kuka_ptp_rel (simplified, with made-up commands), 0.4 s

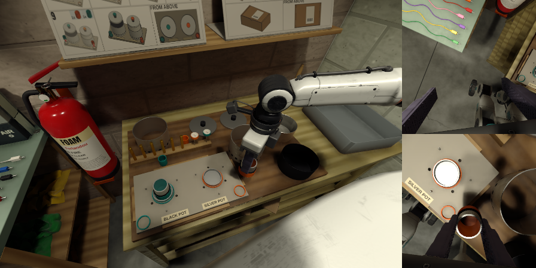R joints 93 73 -104 128 83 -81 27, 342 -303 873, 0 -1 -100, 47 -88 1, 44. L joints 146 68 -112 106 -62 113 -115, 350 360 1158, 0 0 -100, 42 -91 0, 128. Torso joints 360. Base. Head -26 47. Camera 142 -35 1328, 61 -30 -73, -44 -90 0

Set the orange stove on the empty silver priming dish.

R: PTP_REL {A1 -2.88, A2 -16.68, A3 2.14, A4 -6.08, A5 -0.06, A6 0.61, A7 10.75}
R: GRIP(40.3)
